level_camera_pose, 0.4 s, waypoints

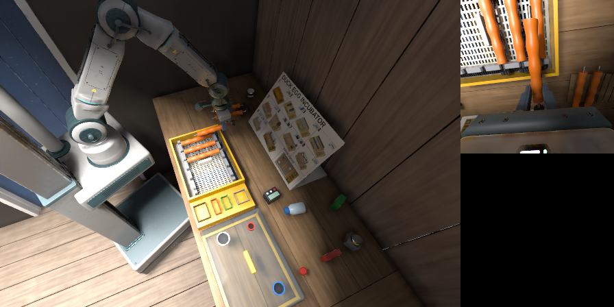R -31 758 655, 6 100 2, -34 0 94, 22. Base. Camera 881, 0 83 55, 100 0 0
R492690414506600502466500594022 B500500500

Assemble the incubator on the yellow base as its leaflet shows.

R487687382508600503463500593013
